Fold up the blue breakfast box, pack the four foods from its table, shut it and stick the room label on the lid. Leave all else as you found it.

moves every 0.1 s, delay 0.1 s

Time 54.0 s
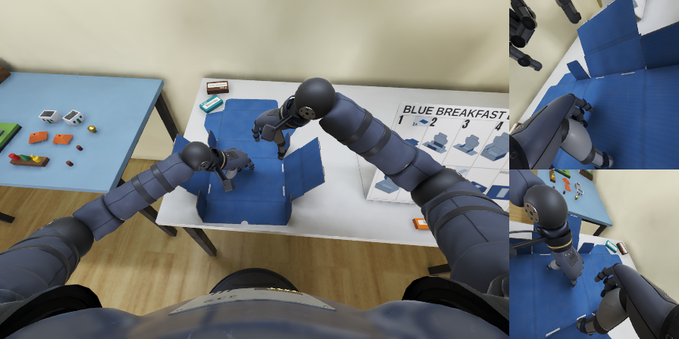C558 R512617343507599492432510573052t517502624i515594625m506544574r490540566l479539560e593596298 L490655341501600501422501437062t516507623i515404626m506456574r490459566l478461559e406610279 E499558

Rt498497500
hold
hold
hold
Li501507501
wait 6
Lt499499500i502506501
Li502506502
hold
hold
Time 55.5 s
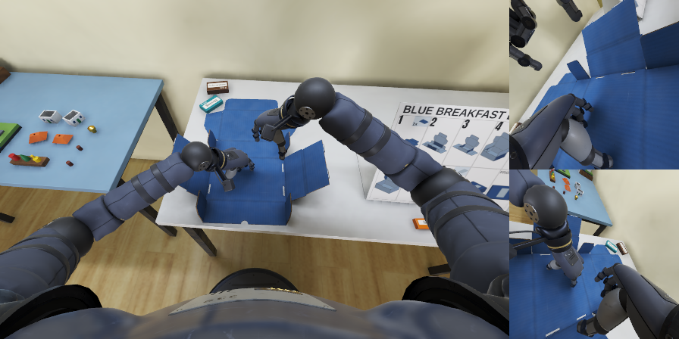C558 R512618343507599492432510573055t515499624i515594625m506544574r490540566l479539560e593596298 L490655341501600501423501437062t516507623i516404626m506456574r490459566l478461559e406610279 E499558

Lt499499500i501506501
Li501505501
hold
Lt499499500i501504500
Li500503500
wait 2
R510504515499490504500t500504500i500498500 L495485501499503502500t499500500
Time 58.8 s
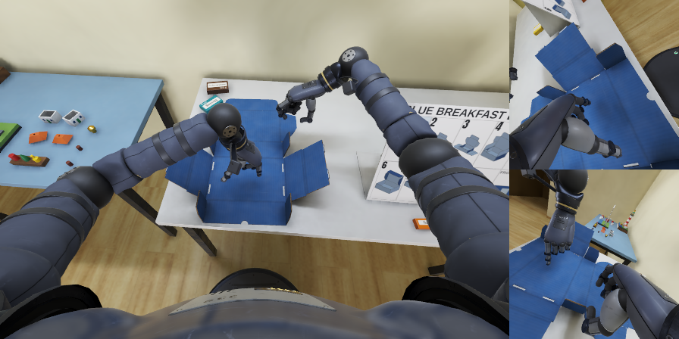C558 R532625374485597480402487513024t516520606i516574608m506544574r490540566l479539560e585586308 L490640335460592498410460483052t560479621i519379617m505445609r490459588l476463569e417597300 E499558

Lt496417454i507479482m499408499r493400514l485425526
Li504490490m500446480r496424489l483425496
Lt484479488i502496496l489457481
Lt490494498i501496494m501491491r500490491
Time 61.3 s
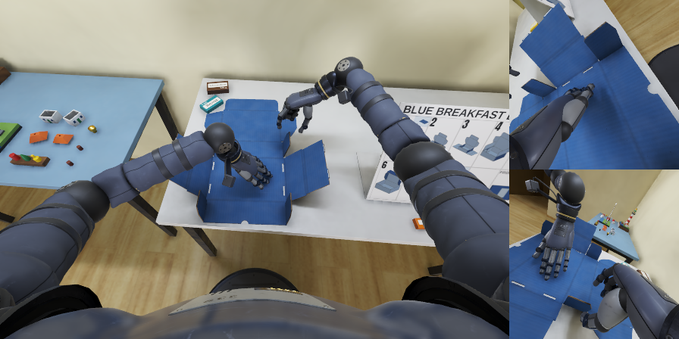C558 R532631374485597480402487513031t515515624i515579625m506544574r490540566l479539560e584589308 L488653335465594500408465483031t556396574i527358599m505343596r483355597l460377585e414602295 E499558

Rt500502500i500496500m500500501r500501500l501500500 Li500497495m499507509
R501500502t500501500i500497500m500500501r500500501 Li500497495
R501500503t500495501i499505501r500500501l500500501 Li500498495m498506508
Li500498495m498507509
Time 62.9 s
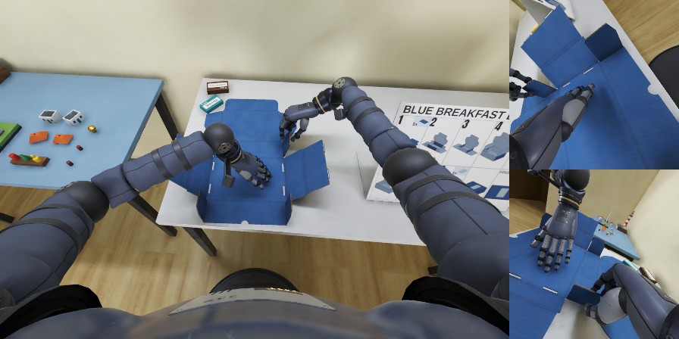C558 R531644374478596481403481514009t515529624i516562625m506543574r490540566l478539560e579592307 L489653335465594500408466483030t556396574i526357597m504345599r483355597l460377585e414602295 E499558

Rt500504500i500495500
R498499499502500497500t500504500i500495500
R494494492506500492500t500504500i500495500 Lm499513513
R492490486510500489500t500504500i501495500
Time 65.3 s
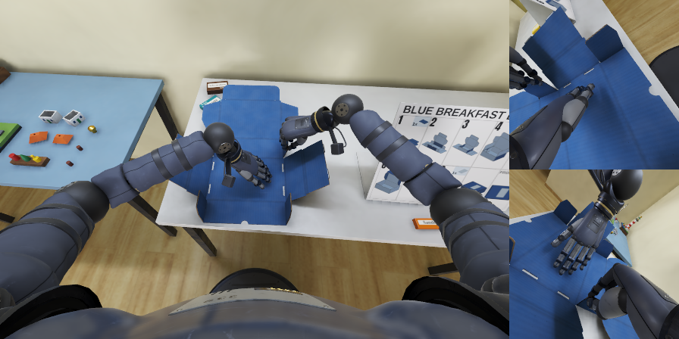C558 R529639360490599514401489508000t513538624i517553626m506544564r490541557l479540552e600599289 L489653335466594501407467483029t556396574i526357597m504346602r483355597l460377585e414602295 E499558

R507478505498497503500t500500499i500501500
R510463499499497504500t500496499i500504499l500500501
R509465483502498503500t501487500i499514499m500498503r500500503
R506477466504500503500t501495501i499507500m500499507l500499505 Lm499516515
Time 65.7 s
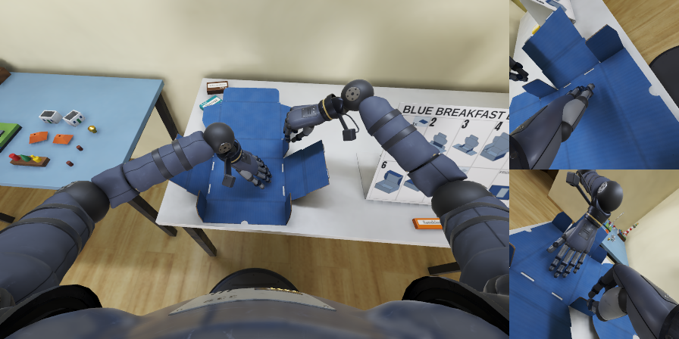C558 R532627359484598512401483504000t513535623i517555625m506544564r491540557l478540552e605596289 L489653335466594500407467483029t556396574i526357597m505347601r483355597l460377585e414602295 E499558

R503490456505502502500t501491501i499511501r500500503l500499504
R501500452506504502500m500500504r500500505e532497460
R499505450506504502500t500488500i499511500m500500502l500500502
R499505449505503501500t500498500i499502500m500500502r499500504
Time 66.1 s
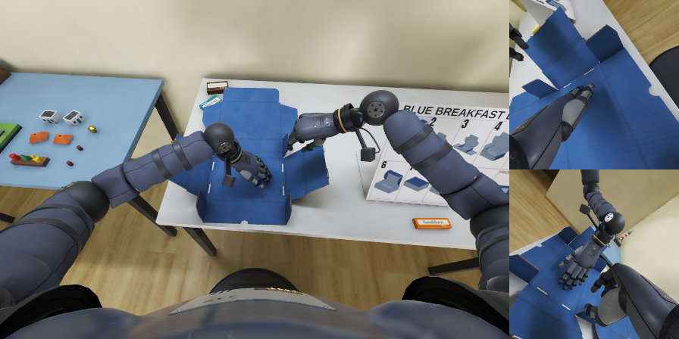C558 R533623340482596522402480506016t515525624i515568626m506542571r491540563l478539556e619594271 L489653336466594501407466483029t556396574i526357597m504347602r483355597l460377585e414602295 E499558

R499504450505503501500t501496500i500505500l501500502
R499505450506504501500i500502500m500501502
R499505450506504502500t500498500l500500502
R499503454505503502500l500500501
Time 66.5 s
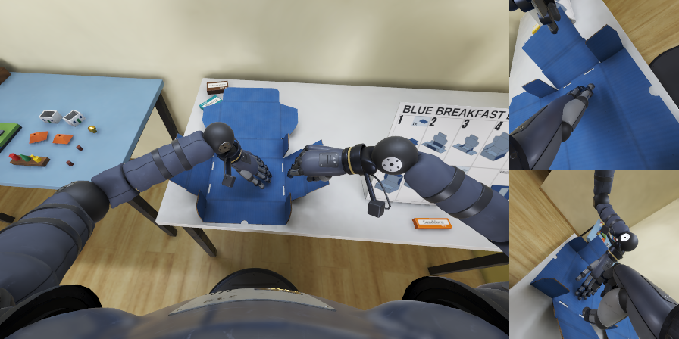C558 R532625317482593532403478510024t515520624i515574626m506543573r490540566l479539559e629587253 L489653336466594500407466483029t556396574i526357597m504346602r483355597l460377585e414602295 E499558

R499502472
R499501492501500500500
hold
hold
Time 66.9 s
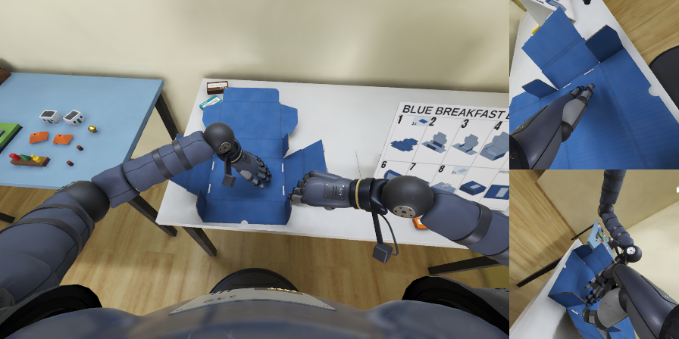C558 R532625307481591536403476511025t515519624i515574626m506543574r490540566l478539559e632583248 L489653336466594501407466483029t556396574i526357597m504347602r483355597l460377585e414602295 E499558

hold
Lm499516516
R495508501499500497500t500501500i500499500
R486522502499500492500
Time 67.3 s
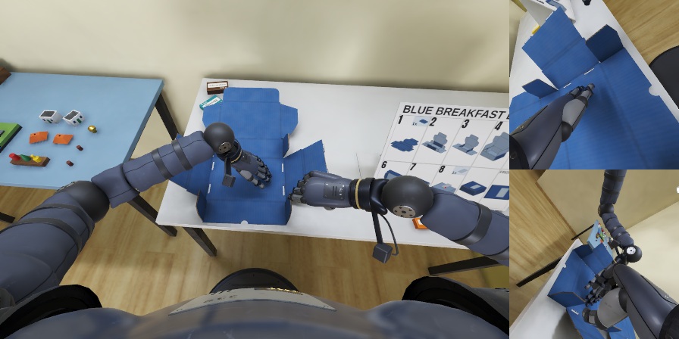C558 R532625307482592536403477511025t515519624i515574626m506543574r490540566l478539559e630586249 L489653336466594501407466483029t556396574i526357597m504346602r483355597l460377585e414602296 E499558

R484528503500500492500i500497500 Lm500518516
R490527502500500495500t501512498i501487497m500500499r500500499l500500499
R496526501t500503500i500496500m500500501r501500500l501500500
R498526500t500503500i500496500m500500501 Lm499517515
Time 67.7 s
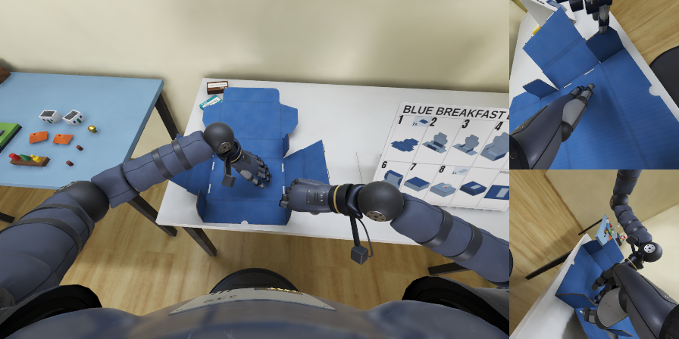C558 R527638307491593535402486511013t516527623i516566624m506543573r490540565l479539559e623598249 L489652336466594501407467483029t556396574i526357597m505347603r483355597l460377585e414602295 E499558

R498520501t499501501r500500501 Lm499515513
R499509501
Rt501506499i501493499m500500499r499500500
R500500501t502519494i503480494m500500497r500500497l500500498
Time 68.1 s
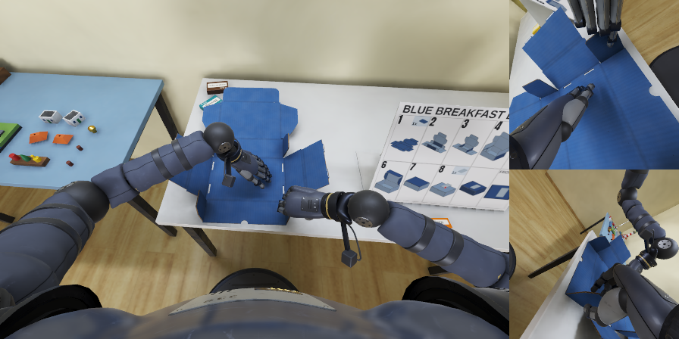C558 R526644307491593535402486511012t515527624i516565625m506543574r490540566l479539559e622600248 L489653336466594501407467483029t556396574i526357597m504347602r483355597l460377585e414602295 E499558

Rt500504500i500497500m500501500r500500499l499500500
R500500502i499502502m500500501r500500501l500500501
Rt499499501i499501501r500500501l500500501
Rt502520492i503480491m500500498r500500498l501500498
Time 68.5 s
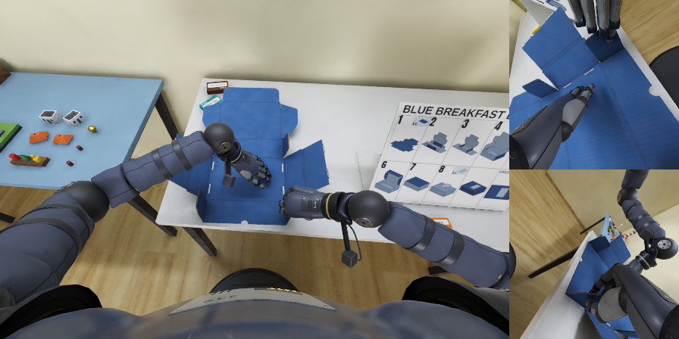C558 R526643307491593535402486511002t515534624i516559625m506544574r490540566l478539559e622600248 L489653336466594501407466483029t556396574i526357597m504347602r483355597l460377585e414602295 E499558

Rt500501501i500499501m500500501r500500501l501500500
Rt500498501i499504501m500500501r500500501l500500501
Rt502514495i503488495m500500499r500500499l500500499
Rt504532484i506470483m500500497r500500497l500500497
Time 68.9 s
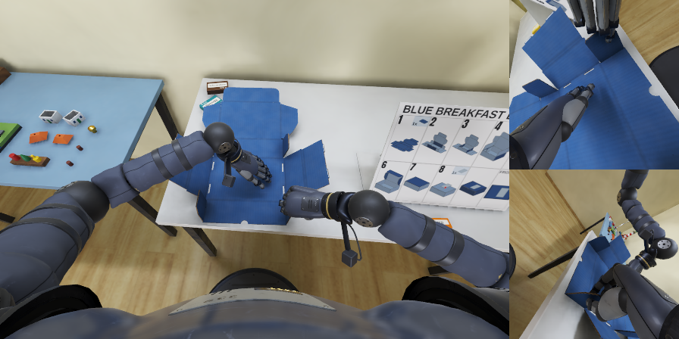C558 R526643307491593535402486511000t515537623i517555624m506543574r490540566l479539559e622600248 L489653336466594501407466483029t556396574i526357597m504347602r483355597l460377585e414602295 E499558

Rt505536480i507467479m500500497r500500497
Rm500500497r500500497l501501497
Ri507468479m500500497r500500497
Rm500500497r500500497l501501498
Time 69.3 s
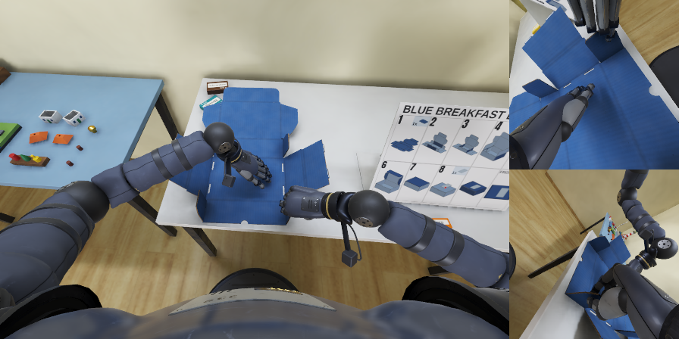C558 R526643307491593535402486511000t515541622i517552623m506544570r490540562l479540555e622600248 L489653336466594501407466483029t556396574i526357597m504347602r483355597l460377585e414602295 E499558

Rm500500497r500500497l500500498
hold
R499497507496500499500m500500497r500501498l500500498
R498492516490500498500
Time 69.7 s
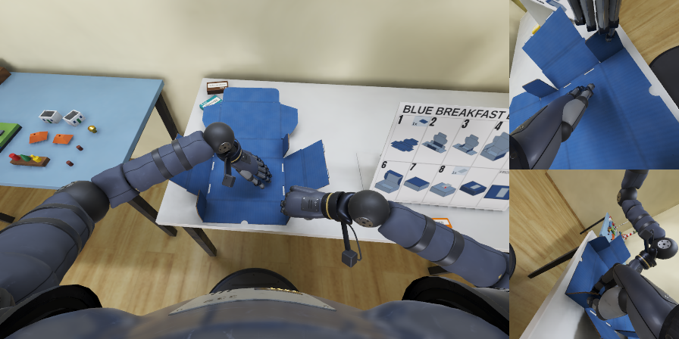C558 R526643308491594533401487511000t515541622i517552623m507544566r490540558l479540553e621600250 L489653336466594501407466483029t556396574i526357597m504347602r483355597l460377585e414602296 E499558

R498489524485500497500m500500497r500501498l500501499
R499491528484501498500
R500494529484501500500
R501497529484500500500t506534480m500501499r499501499l500501499
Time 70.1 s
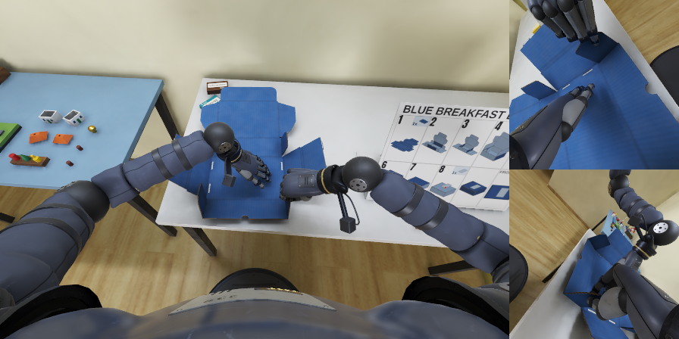C558 R526640317493599510401492514000t515541623i517552623m507544563r490541557l478541552e616601264 L489653336466594501408466482029t556396574i526357597m499347602r483355597l460377585e414602295 E499558

R501502530484500500500
R501507531484501500500
R501513529484501500500 Lm508514514
R502518527484501500500 Lm509514514
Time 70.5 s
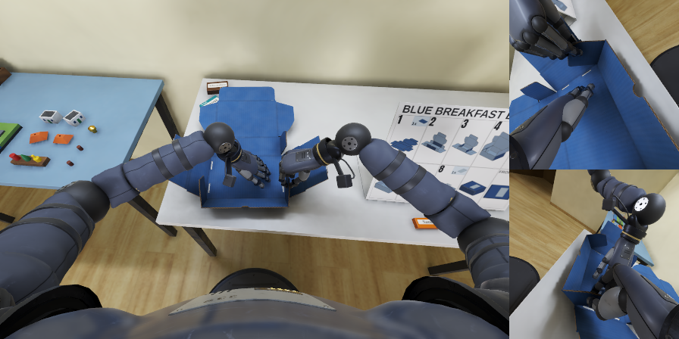C558 R526641329492598483402495517000t515541622i517552623m507545563r490542556l478542551e608603277 L489653336465594501408466481029t556396574i526357597m499347602r483355597l460377585e414602296 E499558

R502522524484500499500 Lm510514514
R501526520484500499500 Lm508515514
R501523512487500499500 Lm509515514
R501515503 Lm509515514
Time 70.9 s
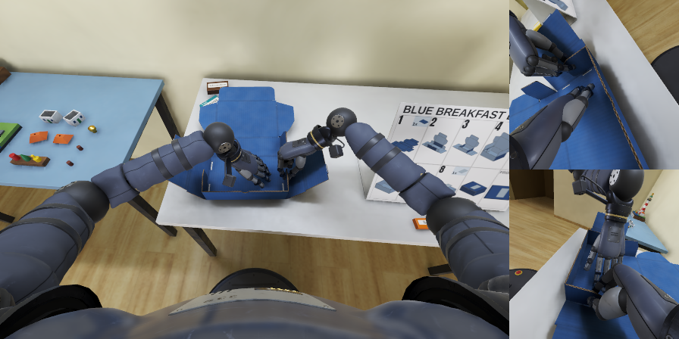C558 R527646336491593465402498518000t514542622i517552623m507545563r490542556l478542551e599604286 L489653336466594501408466481029t556396574i526357597m501347602r483355597l460377585e414602295 E499558

Lm510514513
hold
Lm510514513
hold
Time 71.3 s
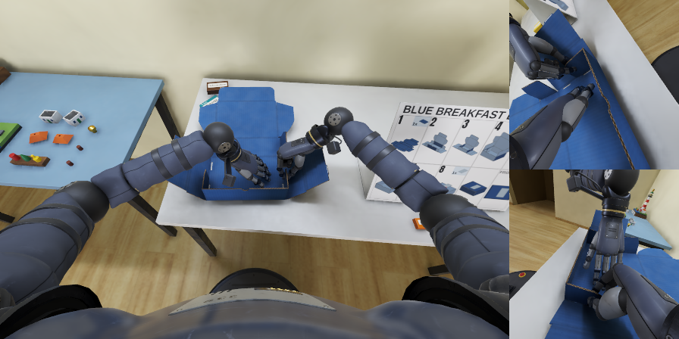C558 R527647336492593464402498518000t514542622i517552623m507545563r490542556l478542551e598604287 L489652336466594501408466481029t556396574i526357597m504347602r483355597l460377585e414602295 E499558

hold
R502507498
L496506497
L494490497
L489471497m508514512
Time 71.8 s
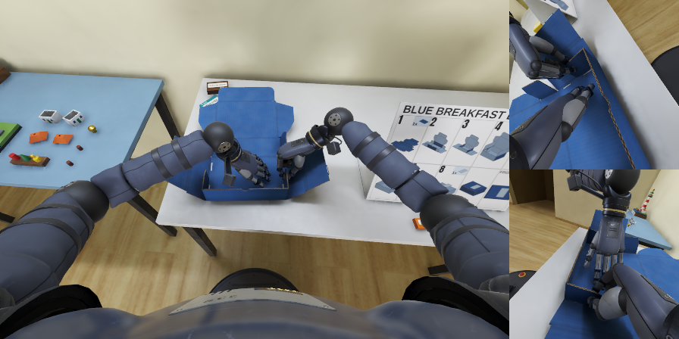C558 R527647336492593464402498518000t514542622i517552623m507545563r490542556l478542551e598604287 L487649335463593499409463482024t556396574i527357597m511357612r483355597l460377585e414601296 E499558

L481460499m504511508
L474459500499501500500m495491492
L472471503502502490500m493486488
L473485505505504480500m493488489
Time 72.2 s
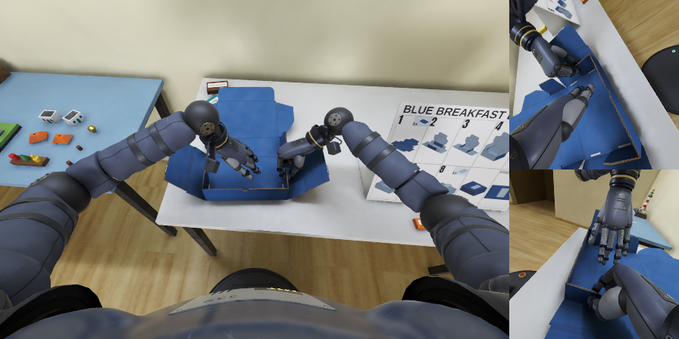C558 R526647336491593464402498518000t514542622i517552623m507545563r490542556l478542551e598604287 L477635336468595501407469483027t556396574i527357597m508352608r483355597l460377585e403595294 E499558

L479500506507506474500m497495494
Rt508533481r500501500 L486511507508506471500
L489517508508506471500
L489520509509506471500
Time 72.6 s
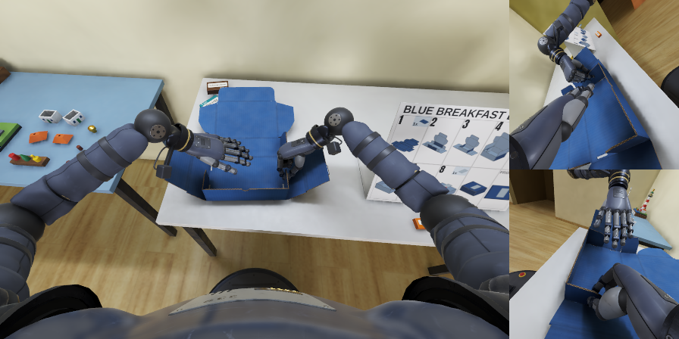C558 R527647336492593464402498518000t515542622i517552623m507545563r490543556l478542551e598604287 L472638339516598514402517493029t556396574i527357597m505347602r483355597l460377585e389597277 E499558

L489524509509506471500
L490529509508505474500
L495534506505502483500
L501536502
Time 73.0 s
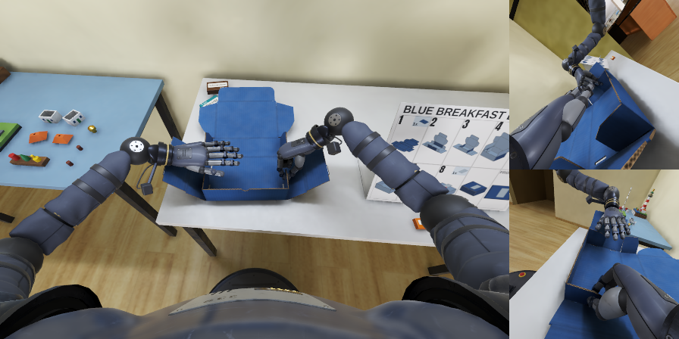C558 R527647336492593464402498518000t515541622i517552623m507545563r490543556l478542551e599604287 L469649342546586521412547501029t556396574i527357597m505347602r483355597l460377585e392607266 E499558

L505526501500500499500
Rt506526487i505475485 L507514500
R502506498t502509496i502491496 L504510499
Rt500499500i500501500 Lt500500501
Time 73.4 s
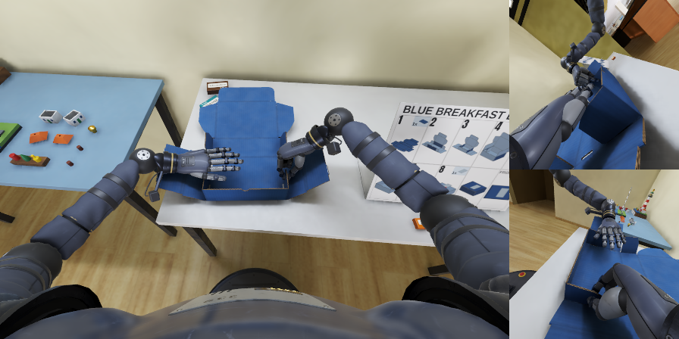C558 R527647336492593464402498518000t515541622i517553624m507545563r490543556l478542551e598604287 L471655343547586520412548501028t554395574i527357597m505347602r483355597l460377585e396610267 E499558

R502505498t500498500i499501500
R502500499 Lt501501501
R502481501t500498500i500500499 Lt502501501
R503463503t500494500i500503499m500500501
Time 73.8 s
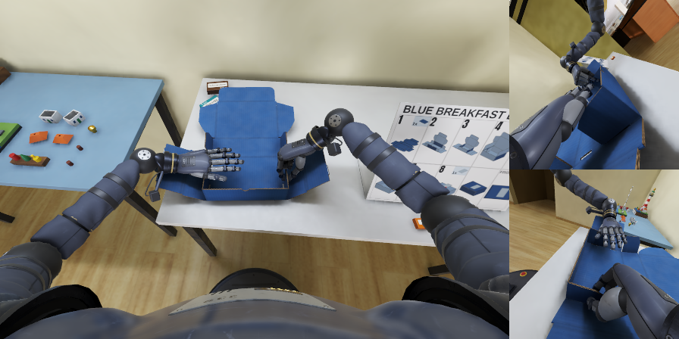C558 R527644335492593464402499517000t514539622i516557624m507545563r490543556l478542551e599603287 L471655342547586520412547501029t555396574i527357597m505347602r483355597l460377585e395610267 E499558

R504459512503499501500t500484501i499515500m500500502r500498503l500499501 L501508500
R503465523507498502500t501491502i499510501m500499507r500498506l501498505 Lt502501500
R503479535510498503500t500487502i499513502m500499505r500500505l500499504
R502491543512497505500t501494501i500504501m500500506r500500503l501499505 Lt502501500
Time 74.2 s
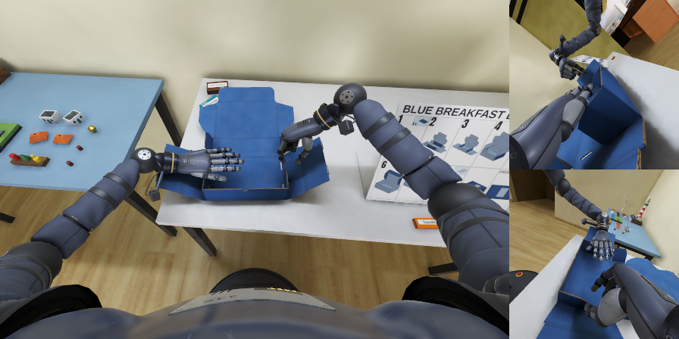C558 R529629347490596475401493514019t515524624i515572625m507544569r490541561l478540555e599597292 L471655343546586520412547501029t556396574i527357597m505347602r483355597l460377585e395610267 E499558

R502497545513497505500t500493500i500505500m499500505r500500502l501499504
R503497546514498504500t500497500i500501500r500500502
R503498546515498504500i500501500m500500502r500500502l500500502
R502499542514497504500m500500501r500500502
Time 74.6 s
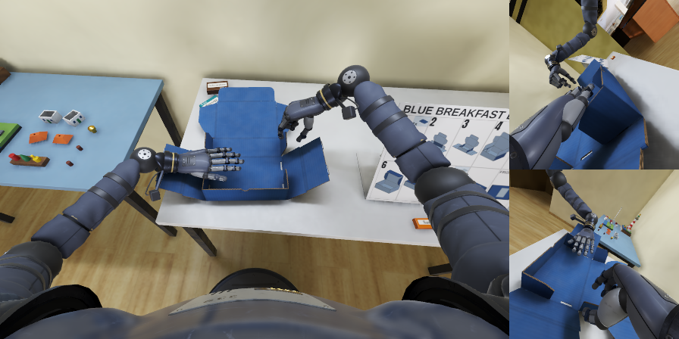C558 R530628368483599495402484508024t515520624i515574625m506544573r490541564l479539559e593595299 L471655343546586520412547501029t555396574i527357597m505347602r483355597l460377585e395610267 E499558

R501500526508498503500l500500501
R500500509503500501500r500499501
Rr500499501
hold
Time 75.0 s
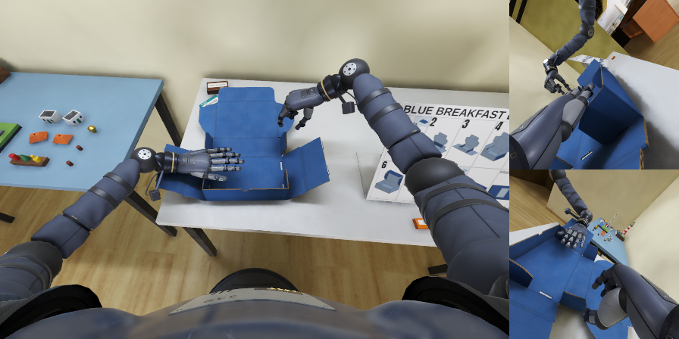C558 R530628372482598500402482506024t515520624i515574625m506544574r490540566l478539560e590594302 L471655343546586520412547501029t555396574i527357597m505347602r483355597l460377585e395610267 E499558

hold
hold
R499501501
hold
R499501500
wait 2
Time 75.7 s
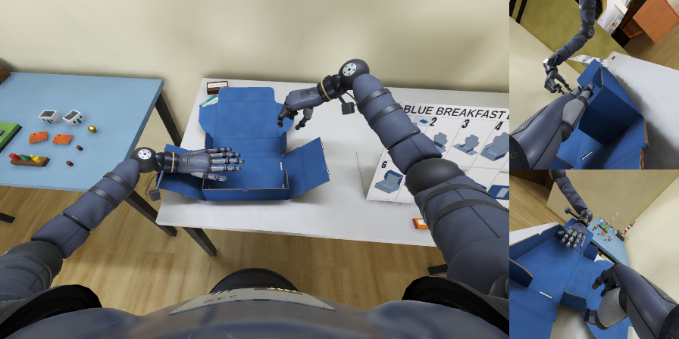C558 R530628372482598500402482506024t515520624i515574625m506544574r490540566l478539560e590594302 L471655343546586520412547501029t555396574i527357597m505347602r483355597l460377585e395610267 E499558

hold
R495514501500501497500t500504500i500496500
R492527501500501495500t501515497i501485497m500500498r500501498l500500498
R492532501t500505500i499495500m500500501r500501500l501500500
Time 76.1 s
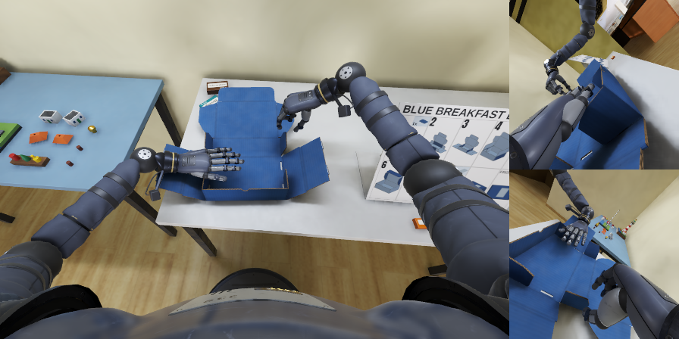C558 R529634372486599500401486507016t515525624i516568625m506544573r490540565l478539559e588595302 L471655343546586520412547501029t555396574i527357597m505347602r483355597l460377585e395610267 E499558

R495529501500500499500t500502501i499497501m500500501r500500501
R498518501t500498501i500501501l500500501
Rt502517496i503483495m500500498r500500498l500500499
Rt500501500i500499500m500500501r500499500l500500501
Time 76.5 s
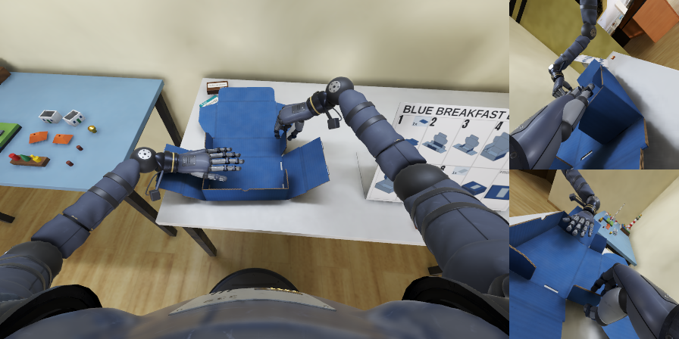C558 R527642372487599500401487507006t516531623i516561624m506543573r490540566l479539559e586597301 L471655343546586520412547501029t555396574i527357597m505347602r483355597l460377585e395610267 E499558

Rt499500501i499500501m500500501r500500501l500500501
Rt499498502i499502502r500500501l500500501
Ri500497501
Rt500505500i500495500
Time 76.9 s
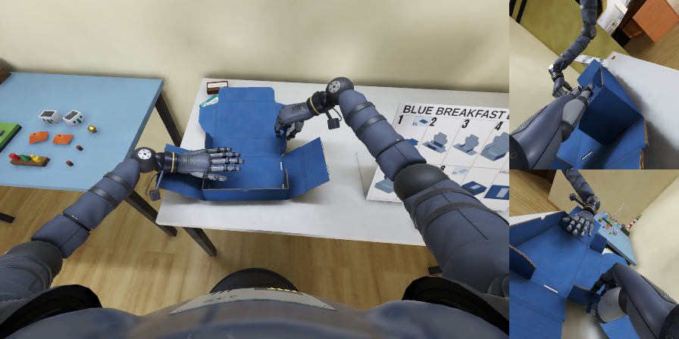C558 R527641372487599501401487507003t515533625i516560626m506543574r490540566l478539560e586597301 L471655343546586520412547501029t555396574i527357597m505347602r483355597l460377585e395610267 E499558

Rt500506500i501494500
Rt500505500i501494500
Rt500505500i501494500
Rt500505500
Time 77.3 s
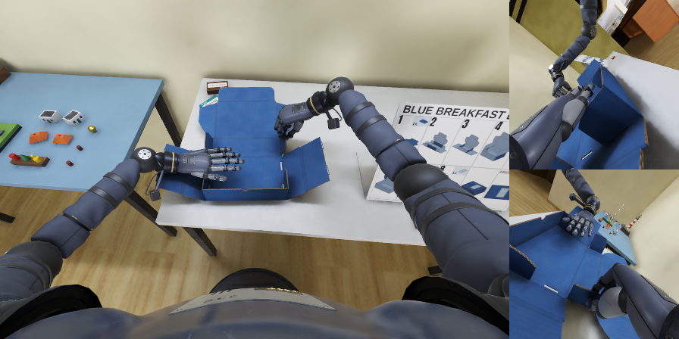C558 R527641372487599501401487507000t515538625i517554626m506543574r490540566l478539560e586597301 L471655343546586520412547501029t555396574i527357597m505347602r483355597l460377585e395610267 E499558

Rt500508497i501491497l500500499
Rt503524489i505476488m500500497r500500497l501500497
Rt505537479i508463477
Rt506540475i509462473m500500497r500500497l501500497
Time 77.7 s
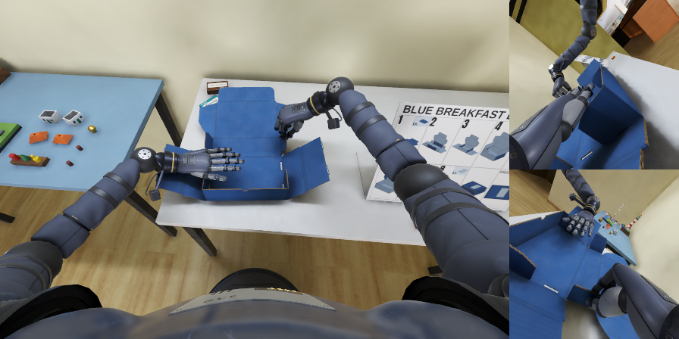C558 R528641372487599500401487507000t515540624i517552625m506544572r490540564l479539558e586597301 L471655343546586520412547501029t555396574i527357597m505347602r483355597l460377585e395610267 E499558

Ri509461474m500500497r500500497l501500497
Rt506539476m500500497r500500497
Ri509460473m500500497r500500497l500500498
Rt506538477m500500497r500500497l500500498
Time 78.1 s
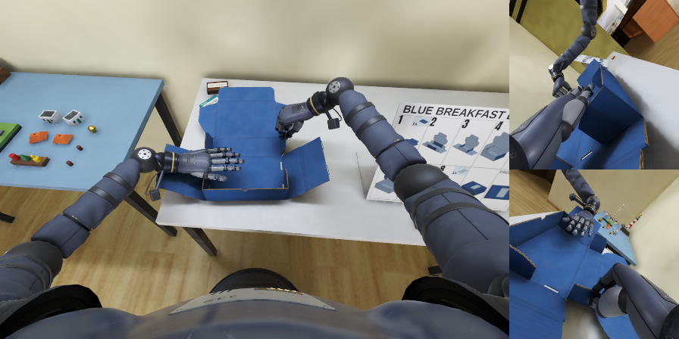C558 R527641372486599500401486507000t515542624i517552626m506544568r490540560l479539554e586597301 L471655343546586520412547501029t555396574i527357597m505347602r483355597l460377585e395610267 E499558

R500500499501500499500
R498497492506501497500m500500497r500501498l500501498 Lt502501500
R496494484511501495500
R497494478513501496500 Lt501501500
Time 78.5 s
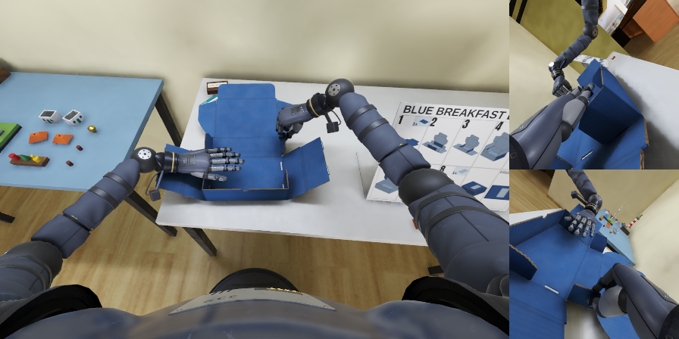C558 R527640369491599510401490507000t515542624i517552626m506544565r490540558l479540552e591600296 L471655343546586520412547500029t555396574i527357597m505347602r483355597l460377585e395610267 E499558

R499497477513500498500m500501498r499501499l500501499 Lt501500500
R500502477513499500500
R499505478513499500500e522507473 Lt499500500
R499508478513499500500r500502499l500501499 Lt499500500
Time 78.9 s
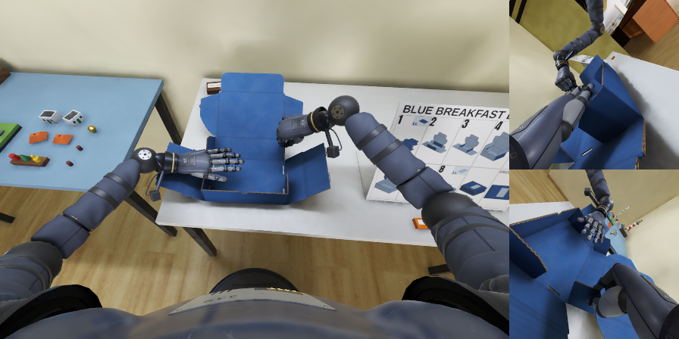C558 R527640360493595530401491505000t515542624i516553626m506545563r490541557l478541551e601603285 L471655343546586520412547501028t555395574i527357597m505347602r483355597l460377585e395610267 E499558

R498511478513499500500
R499517478512499500500 Lt501501500
R499522479511499499500 Lt503501500
R500527481511499499500 Lt503501500
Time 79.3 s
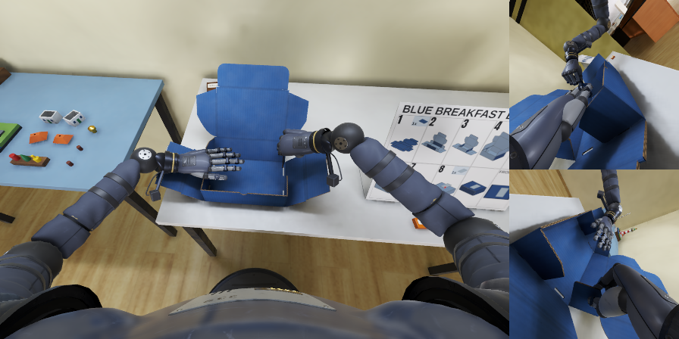C558 R526641352493586551401490503000t512544623i516554626m506545563r490543556l478542551e607606273 L471655343546586520412547501028t552395574i527357597m505347602r483355597l460377585e396610268 E499558

R500529484510499499500 Lt503501500
R500526492505499499500
Lt500501500
R501515505 Lt500501500
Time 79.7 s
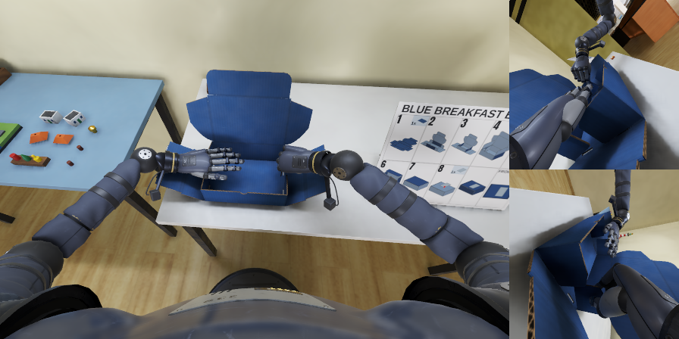C558 R526645347492579561401489501000t511545622i516555626m506545563r490543556l478542551e609609265 L471655343546586520412547501027t550394573i527357597m505347602r483355597l460377585e396610268 E499558

Lt500500501
hold
R501514504 Lt501500500
R501516502 Lt501501500
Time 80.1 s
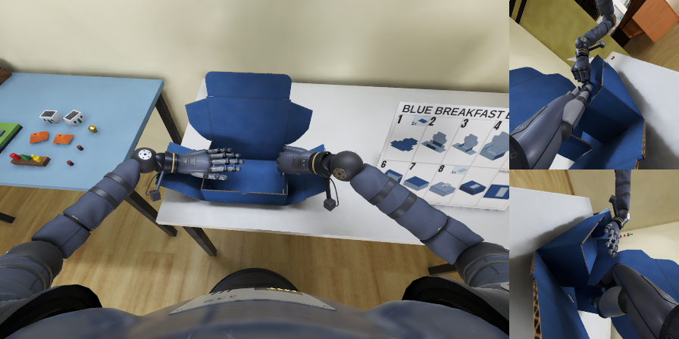C557 R526645347492579561401489501000t511545622i516555626m506545563r490543556l478542551e609609265 L471655343546586520412547501027t550394574i527357597m505347602r483355597l460377585e396610268 E499558

R501519499 Lt503502500
R501520498 Lt502501500
R501519498
R501516500 Lt501500500
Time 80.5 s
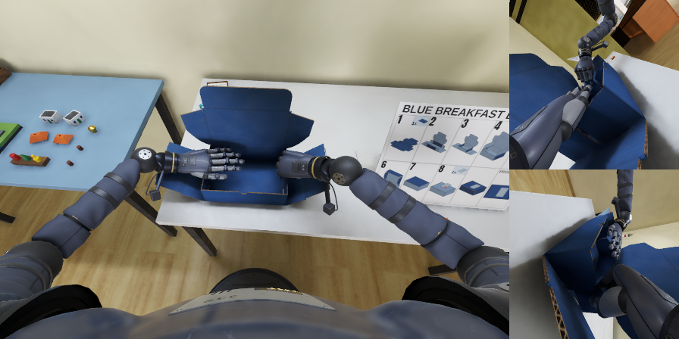C558 R526648345492579561401489501000t512545622i516556626m506545563r490543556l478542551e610609263 L471655343546586520412547501027t549394574i527357597m505347602r483355597l460377585e395610268 E499558

hold
hold
Lt500500501
L500508500
L501509497495502500500
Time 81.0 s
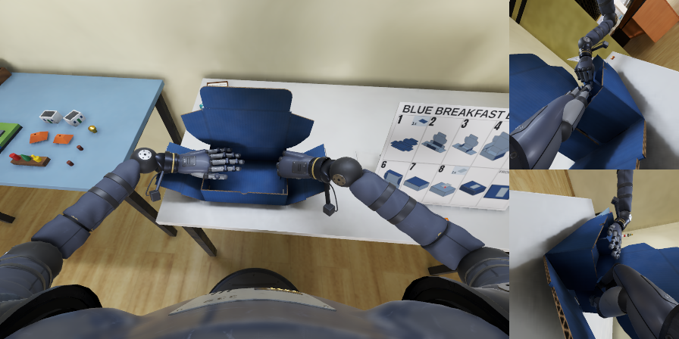C558 R526648345492579561401489501000t512545622i516556626m506545563r490543556l478542551e610609263 L471655342546587519412547501027t549394574i527357597m505347602r483355597l460377585e395610267 E499558

L502510494489504500500t502501500
L503511492487504499500
L504510491486503500500t504502500
L502510490486502501500t504501500
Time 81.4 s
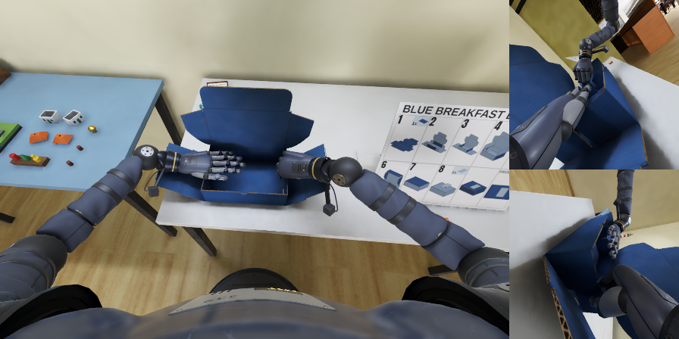C558 R526648345492579561401489501000t512545622i516556626m506545563r490543556l478542551e610609262 L472657338546589498411546495027t549394574i527357597m505347602r483355597l460377585e397609272 E499558

L501510491486502500500t503501500e503498507
L501510491486501500500
Rt506527486i507465481 L501510492487500501500t502501500
Rt502510497i502487496 L500509494492500500500t502501500
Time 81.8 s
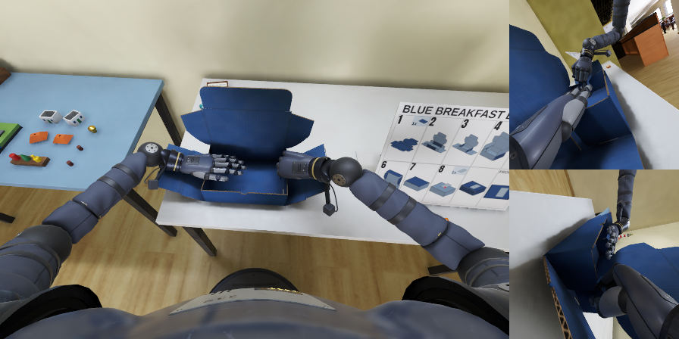C558 R526648345492579561401489501000t511545622i516556626m506545563r490543556l478542551e610609262 L472657335545587482411544489028t551395574i527357597m505347602r483355597l460377585e398608276 E499558

Rt500499500i500501500 L500510496496500500500t501500500
R501513501t501498500i500502500 Lt499500500
R502504501t501501499i500499500
R503486497t501501499i500500499 Lt499500500
